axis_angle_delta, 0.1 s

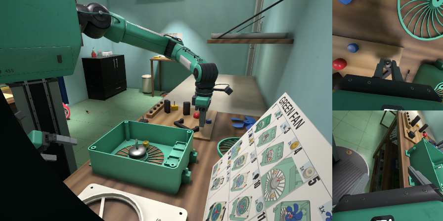R 268 -3 792, -13 81 -57, 60 52 61, 110. L 480 484 818, 0 -1 -100, 49 -87 1, 20. Base. Camera 913 -83 1153, -71 60 -37, 65 76 -1

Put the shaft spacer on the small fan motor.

right position: 0.0 0.0 0.0
left position: -1.4 -4.5 2.5; rotation: -0.39 0.92 -0.09 0.2; gripper: 0.0
base: 0.0 0.0 0.0
